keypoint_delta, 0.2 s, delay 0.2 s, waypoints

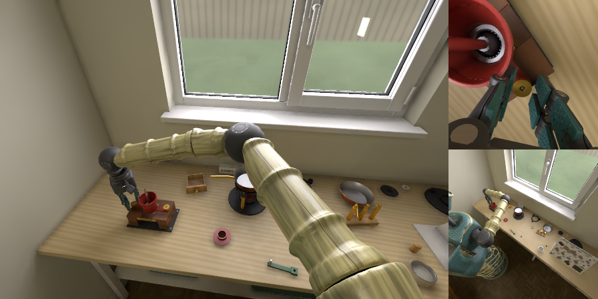R -386 681 562, 4 100 0, -87 4 -49, 30. Base. Camera 785, 0 59 81, 100 0 0

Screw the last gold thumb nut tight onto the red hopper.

R502500501483502492514500509 B500500500
